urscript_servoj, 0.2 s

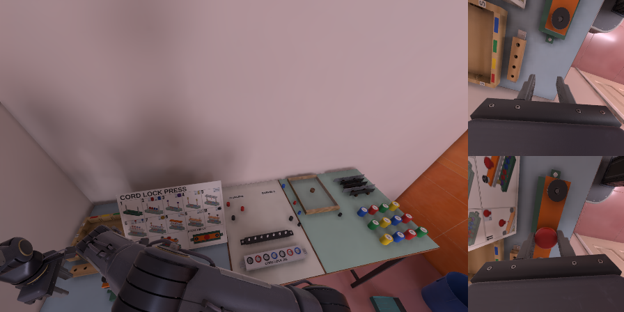R joints -76 80 -27 61 21 62 126, 309 304 130, -1 0 -100, -96 -29 0, 40. L joints 55 17 10 110 -26 41 -104, 298 487 156, 0 0 -100, -97 -24 0, 40. Torso joints 570. Base. Camera 56 -12 812, 76 -14 -64, -18 -98 0
servoj([-1.3201, 1.4040, -0.4668, 1.0607, 0.3735, 1.0746, 2.1938]) # right
rq_move(161) # right
servoj([0.9564, 0.2917, 0.1668, 1.9286, -0.4534, 0.7139, -1.8167]) # left
rq_move(162) # left
set_torso([0.570])
set_base([0.000, 0.000, 0.0000])

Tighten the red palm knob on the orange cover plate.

servoj([-1.3680, 1.4284, -0.5687, 1.0597, 0.4874, 1.0993, 2.5760]) # right
rq_move(252) # right
servoj([0.9564, 0.2904, 0.1674, 1.9282, -0.4525, 0.7156, -1.8173]) # left
